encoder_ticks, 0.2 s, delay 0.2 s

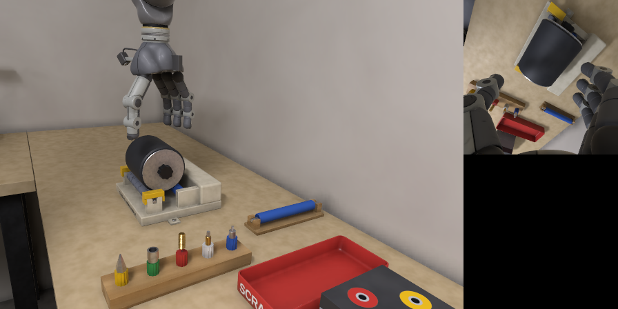R joints 17 31 -16 99 -6 60 -28, 546 -271 1008, 0 0 -100, 91 -42 0, 127, tips 0 -76 176, 30 74 178, 0 74 178, -30 74 178. Torso joints 800. Base. Camera -195 -474 1175, 95 4 -30, 6 -100 5
2236,2397,1864,3178,1981,2733,1725,127,0,-76,176,30,74,178,0,74,178,-30,74,178,800,0,0,2048

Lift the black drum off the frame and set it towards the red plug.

2172,2435,1805,3141,2026,2752,1991,128,0,-76,175,30,75,178,0,75,178,-30,75,178,800,0,0,2048
